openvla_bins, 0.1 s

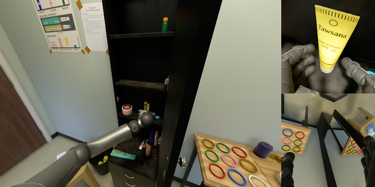R 298 151 128, -24 71 66, -97 -11 -23, 126, tips 0 -75 145, 23 74 147, 0 74 147, -23 74 147. L 48 159 763, 6 5 100, 100 2 -6, 51, tips 0 35 145, 23 -34 147, 0 -34 147, -23 -33 147. Base. Head 17 25. Camera 817, 0 -90 -43

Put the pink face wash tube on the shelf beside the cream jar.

128 128 128 128 128 128 255 128 128 128 128 128 128 128 128 128 128 128 128 128 127 126 128 128 128 105 128 128 128 128 128 128 128 128 128 128 128 128 128 128 128 128 128
